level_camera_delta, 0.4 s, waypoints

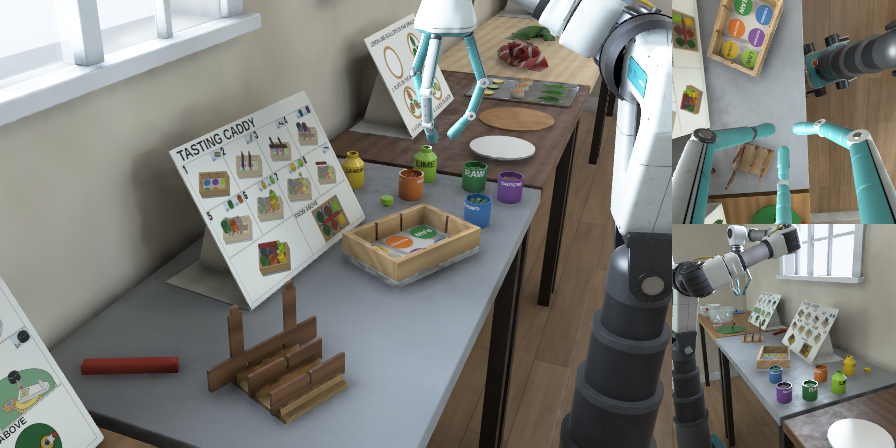R 151 355 1039, 0 100 0, 53 0 -85, 26, tips 0 -19 200, 17 9 200, -17 9 200. Base. Camera 693, 0 44 90, 100 0 0

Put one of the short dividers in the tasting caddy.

R423594419500492500499t500500500i500500500m500500500 B500500500
